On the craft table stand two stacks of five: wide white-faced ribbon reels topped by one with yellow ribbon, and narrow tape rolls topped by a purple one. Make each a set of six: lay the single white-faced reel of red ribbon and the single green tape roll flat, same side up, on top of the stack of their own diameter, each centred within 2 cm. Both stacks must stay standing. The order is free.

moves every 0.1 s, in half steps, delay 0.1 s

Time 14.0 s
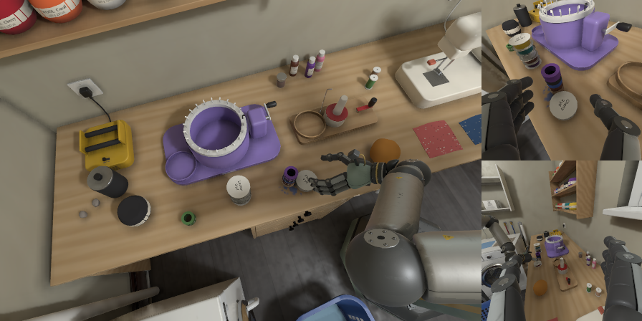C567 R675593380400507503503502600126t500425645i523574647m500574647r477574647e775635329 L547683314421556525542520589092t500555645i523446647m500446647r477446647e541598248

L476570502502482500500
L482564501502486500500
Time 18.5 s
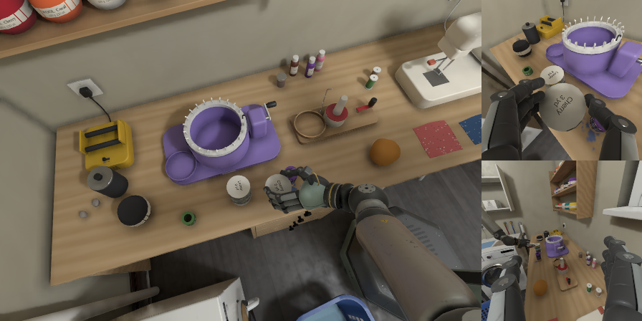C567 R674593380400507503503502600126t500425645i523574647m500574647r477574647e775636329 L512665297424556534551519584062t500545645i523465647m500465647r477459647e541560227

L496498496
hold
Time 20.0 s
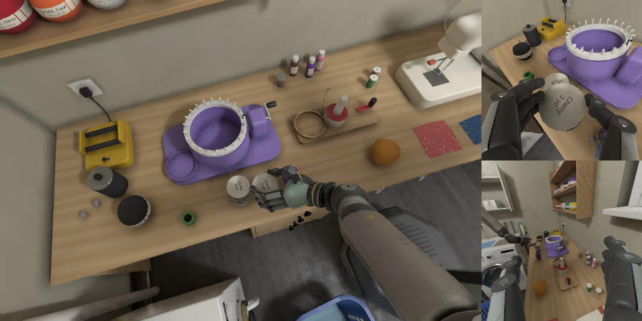C567 R675593380400507503503502600126t500425645i523574647m500574647r477574647e775636329 L499665300424556534551519584062t500545645i523465647m500465647r477459647e542560226

L429508512
L441514511
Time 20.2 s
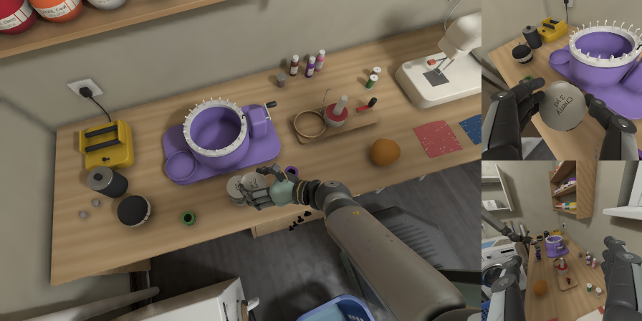C567 R674593380400507503503502600126t500425645i523574647m500574647r477574647e775636329 L493666301424556534551519584062t500545645i523465647m500465647r477459647e541561227

L453518508
L474524504
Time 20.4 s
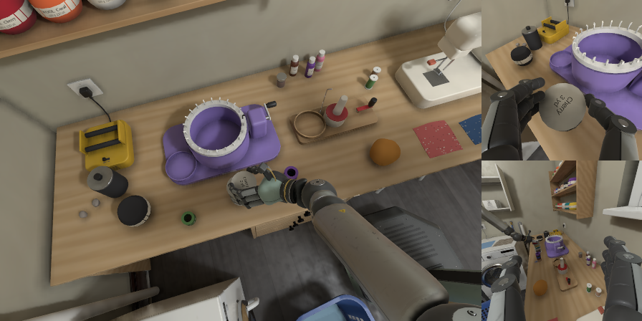C567 R674593380400507503503502600126t500425645i523574647m500574647r477574647e775636329 L486668302424556534551519584062t500545645i523465647m500465647r477459647e541563227

L488524501
L498520500
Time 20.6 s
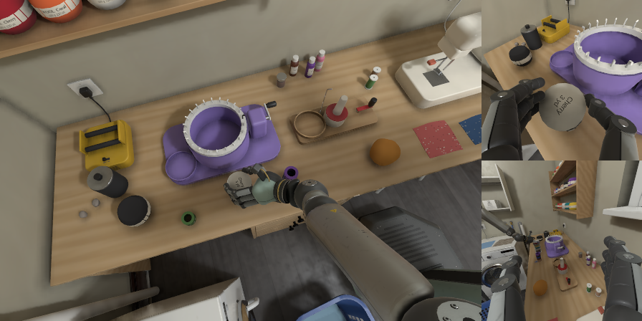C567 R674593380400507503503502600126t500425645i523574647m500574647r477574647e775636329 L484672303424556534551519584062t500545645i523465647m500465647r477459647e540568228

L500512498
L502506498
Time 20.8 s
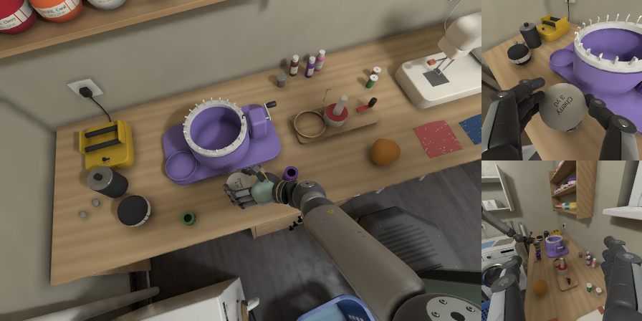C567 R674593380400507503503502600126t500425645i523574647m500574647r477574647e775636329 L483674303424556534551519584062t500545645i523465647m500465647r477459647e540570229

L502504498
hold
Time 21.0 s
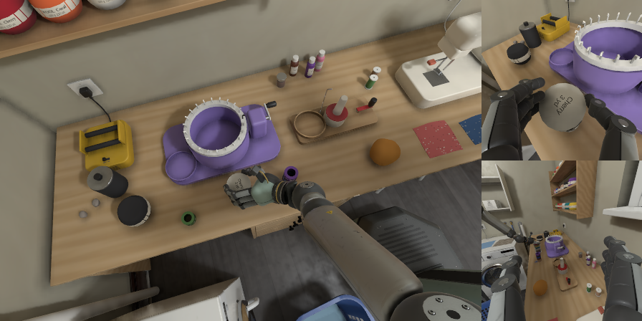C567 R674593380400507503503502600126t500425645i523574647m500574647r477574647e775636329 L483675303424556534551519584062t500545645i523465647m500465647r477459647e540570229

hold
hold
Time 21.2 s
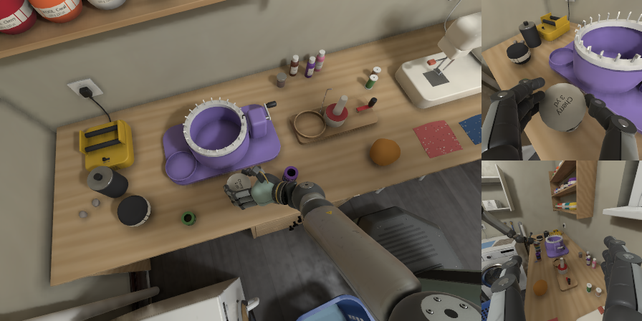C567 R674593380400507503503502600126t500425645i523574647m500574647r477574647e775636329 L483675303424556534551519584062t500545645i523465647m500465647r477459647e540570229

Lt500499500r500503500
L502500498t500501500r500501500
Li500499500m500499500r500499500
Lt500501500r500499500
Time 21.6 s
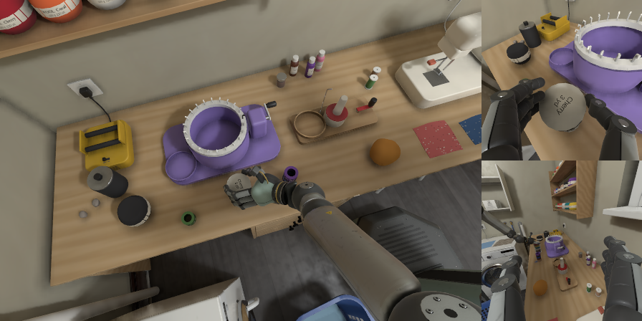C567 R674593380400507503503502600126t500425645i523574647m500574647r477574647e775636329 L483675303424556534551519584063t500546645i523465647m500465647r477459647e540571229

Lt500501500i500498500m500498500r500499500
Lt500502500i500498500m500498500r500498500
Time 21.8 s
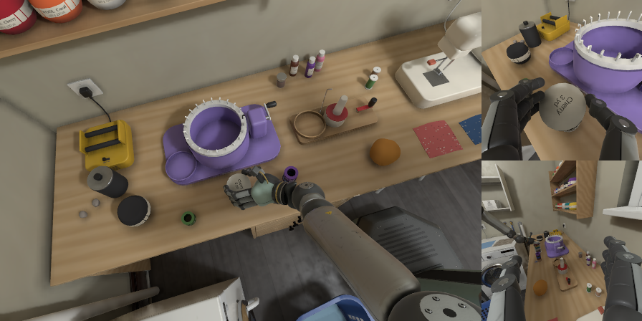C567 R674593380400507503503502600126t500425645i523574647m500574647r477574647e775636329 L483675303424556534551519584064t500546645i523464647m500465647r477458647e540571229

Lt500505500i500494500m500494500r500495500
L504494498t500508500i500488500m500488500r500492500
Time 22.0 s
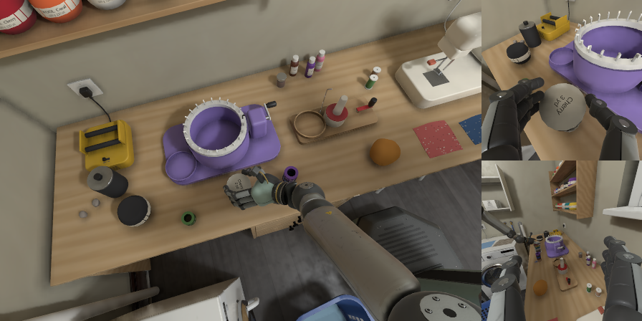C567 R674593380400507503503502600126t500425645i523574647m500574647r477574647e775636329 L483675303424556534551519584067t500548645i523463647m500463647r477456647e540571229

L508474497t500510500i500485500m500485500r500490500
L506454494t500506500m500488500r500493500
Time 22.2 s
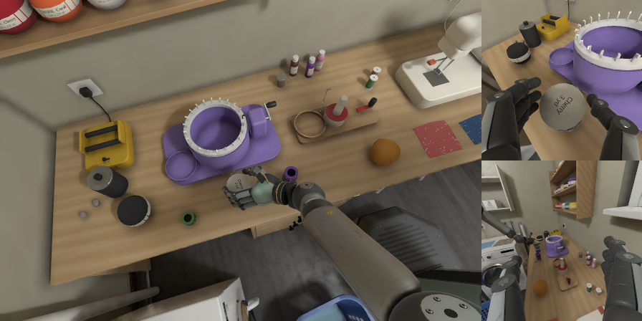C567 R674593380400507503503502600126t500425645i523574647m500574647r477574647e775636329 L484673303424556534551519584081t500553645i523454647m500454647r477451647e540569228

L479448488498500500500
L447456484496498498500t500499500
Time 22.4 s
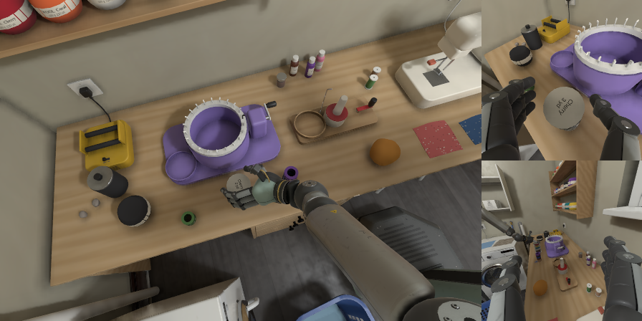C567 R675593380400507503503502600126t500425645i523574647m500574647r477574647e775636329 L482668302424556534552520583089t500556645i523449647m500449647r477448647e541564227

L419480484494496498500
L403504482492494495500
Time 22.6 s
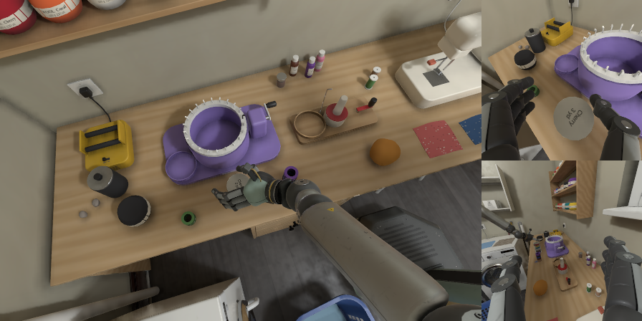C567 R675593380400507503503502600126t500425645i523574647m500574647r477574647e775636329 L474665300424557531550521584089t500554645i523448647m500448647r477447647e541563227

L404524474492494493500
L408528465490494495500
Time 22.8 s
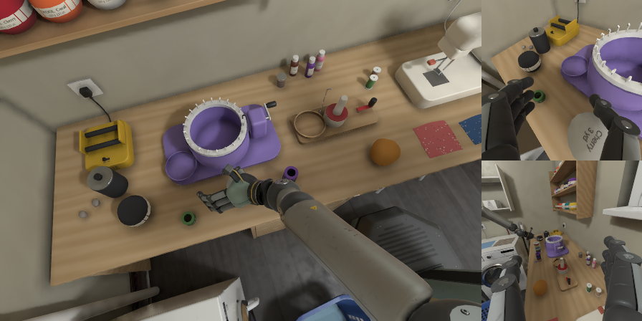C567 R674593380400507503503502600126t500425645i523574647m500574647r477574647e775636329 L463668298425560528549522584089t500554645i523448647m500448647r477447647e540567228

L423532454490494495500
L438530449492496497500
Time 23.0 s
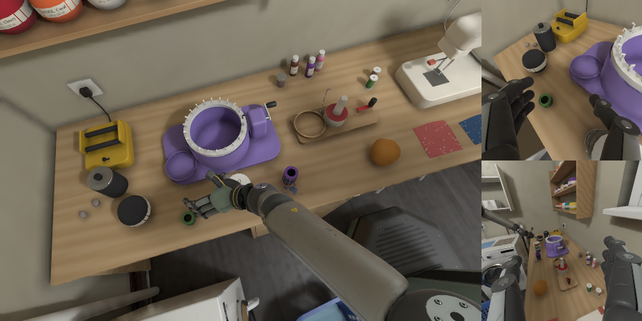C567 R674593380400507503503502600126t500425645i523574647m500574647r477574647e775636329 L455671295426562525548524584089t500554645i523448647m500448647r477447647e540570229

L454528450494496498500
L469524459
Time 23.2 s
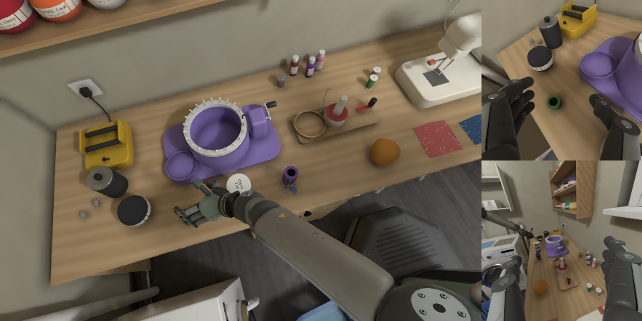C567 R674593380400507503503502600126t500425645i523574647m500574647r477574647e775636329 L449675289426564522547526584089t500554645i523448647m500448647r477447647e540574230

L480516470498498500500
L490510479498498500500
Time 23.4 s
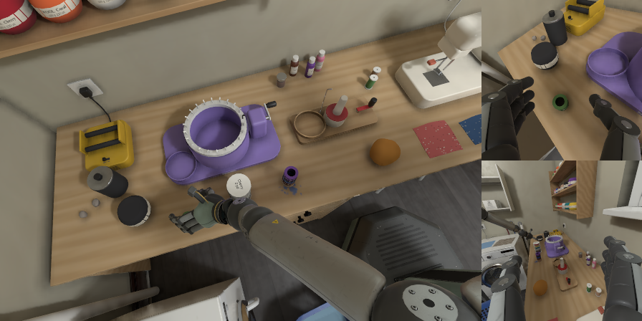C567 R674593380400507503503502600126t500425645i523574647m500574647r477574647e775636329 L445678285426564521547526585089t500554645i523448647m500448647r477447647e540578231

L495504488
L499502492
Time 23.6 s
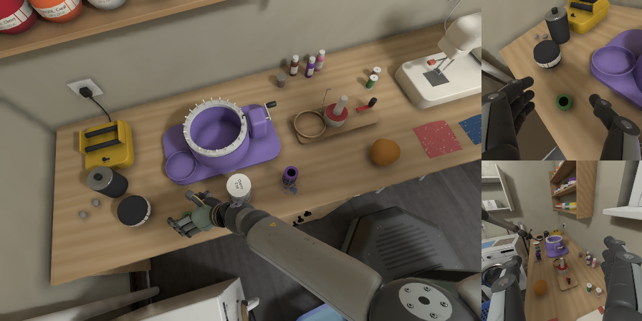C567 R674593380400507503503502600126t500425645i523574647m500574647r477574647e775636329 L444679283426565520546526585089t500554645i523448647m500448647r477447647e540579231

hold
hold
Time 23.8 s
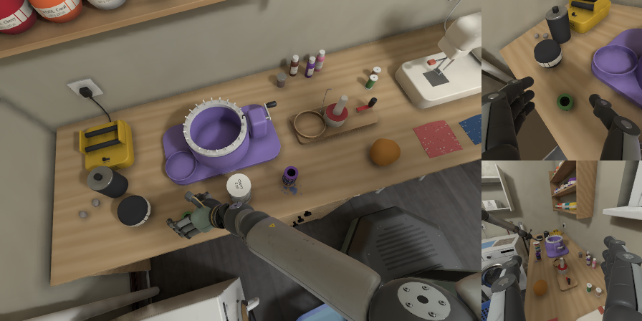C567 R674593380400507503503502600126t500425645i523574647m500574647r477574647e775636329 L444679283426565520546526585089t500554645i523448647m500448647r477447647e540579231

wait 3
L502494500
hold
hold
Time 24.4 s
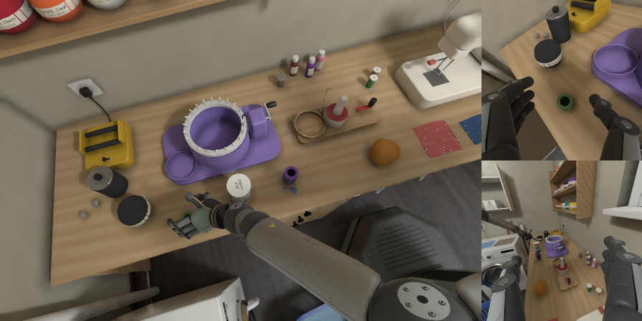C567 R674593380400507503503502600126t500425645i523574647m500574647r477574647e775636329 L444679283426565520546526585089t500554645i523448647m500448647r477447647e540579231

hold
L494520498498500500500t500495500i500503500m500503500r500502500
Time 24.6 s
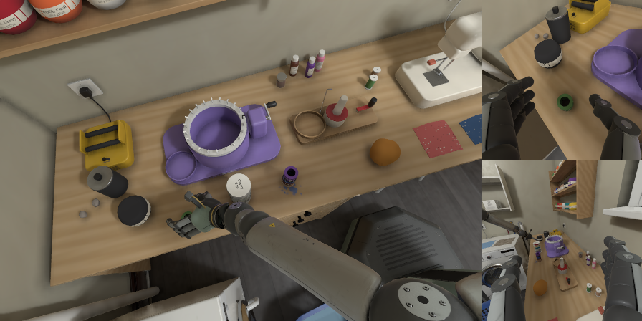C567 R674593380400507503503502600126t500425645i523574647m500574647r477574647e775636329 L444679283426565520546526585089t500554645i523448647m500448647r477447647e540579231

L486544499t500492500i500506500m500507500r500505500
L482564501t500489500i500509500m500510500r500508500
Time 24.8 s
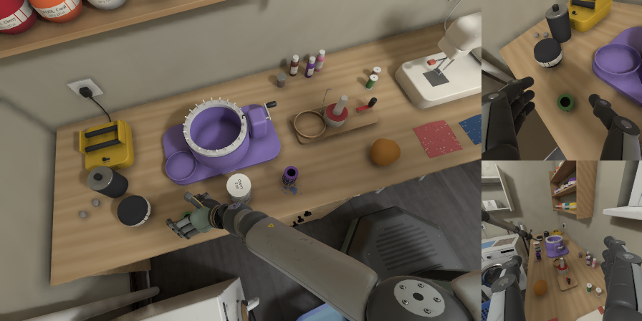C567 R675593380400507503503502600126t500425645i523574647m500574647r477574647e775636329 L443682283427565519546527584086t500552645i523449647m500449647r477448647e540581232

L480572498t500491500i500510500m500505500r500510500
L484568499i500505500m500505500r500509500
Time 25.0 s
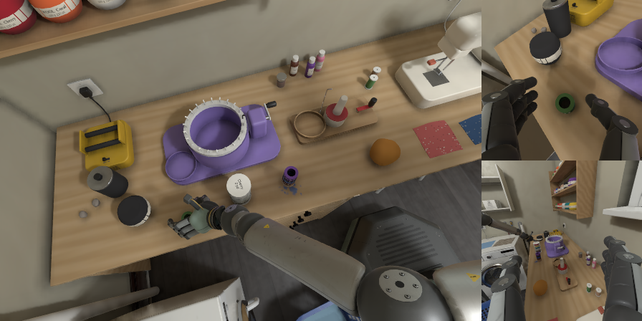C567 R674593380400507503503502600126t500425645i523574647m500574647r477574647e775636329 L440692283427565519546527584072t500545645i523456647m500456647r477454647e541594236

L490556499i500504500m500504500r500504500e514566545
L496536500t500502500r500503500
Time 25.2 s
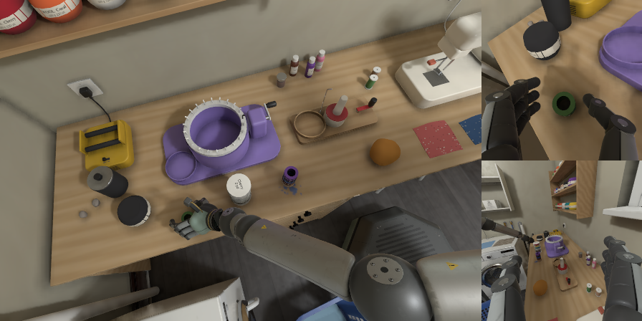C567 R674593380400507503503502600126t500425645i523574647m500574647r477574647e775636329 L438699283427565519546527584068t500543645i523458647m500457647r477459647e543601241

L500518502t500499500
L502512498
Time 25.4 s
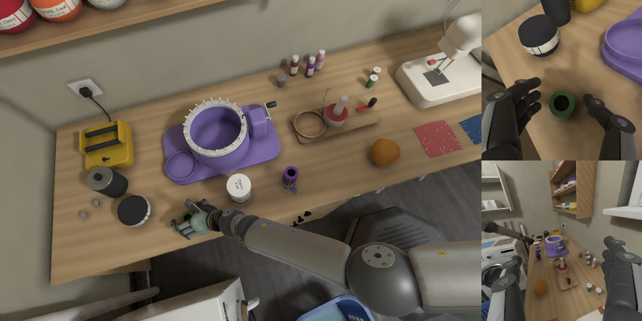C567 R674593380400507503503502600126t500425645i523574647m500574647r477574647e775636329 L438701283427565520546527584067t500544645i523459647m500459647r477459647e543603242

L500506498t500494500i500502500m500502500r500502500
Lt500500499i500500499m500501500r500500499
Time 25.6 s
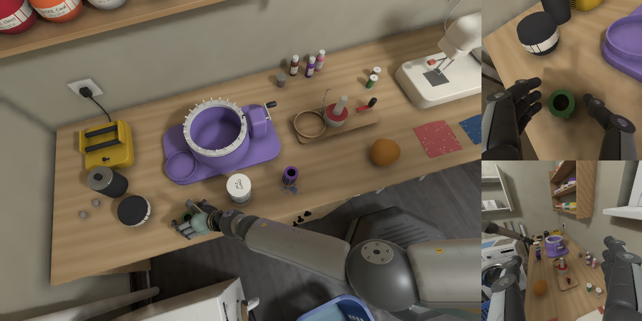C567 R675593380400507503503502600126t500425645i523574647m500574647r477574647e775636329 L438703284427565520546527584065t500542645i523460647m500460647r477460647e544606244

Lt500499500
Lt500501500
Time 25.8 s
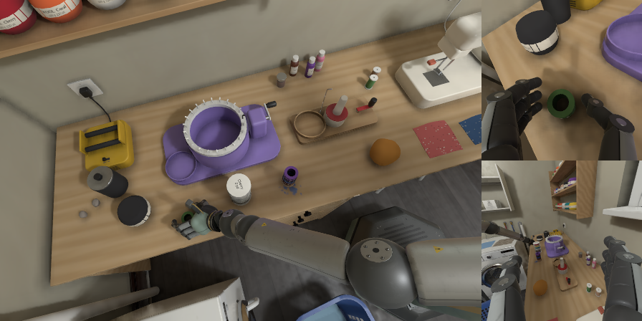C567 R674593380400507503503502600126t500425645i523574647m500574647r477574647e775636329 L438703284427565520546527584064t500542645i523460646m500460647r477460646e544606244

hold
Li500500501
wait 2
L502498496
hold
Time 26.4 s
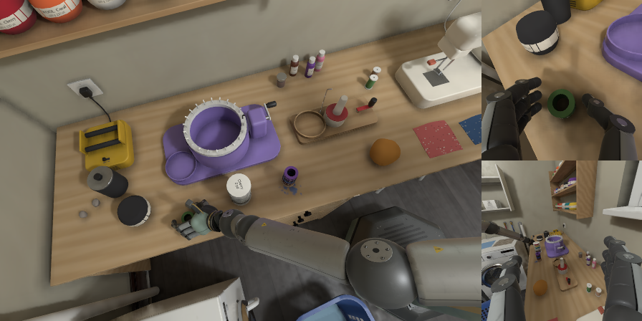C567 R674593380400507503503502600126t500425645i523574647m500574647r477574647e775636329 L438703283427565520546527584064t500542645i523460647m500460647r477460646e544606244

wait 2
Lt500497500i500503500m500504500r500504500
Lt500493500i500507500m500507500r500507500
